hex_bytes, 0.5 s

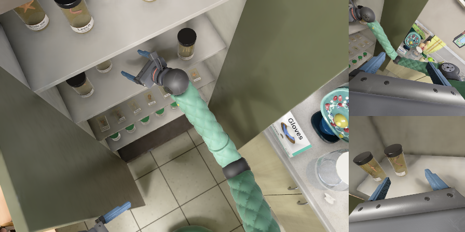R -150 1008 482, -76 40 51, 56 -1 83, 92. L -82 777 -61, 75 38 54, 65 -32 -69, 110. Camera 1126, 0 96 27, 100 0 0

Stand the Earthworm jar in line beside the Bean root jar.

91569DA158B37427CC2A17FA7F97EE800800800000
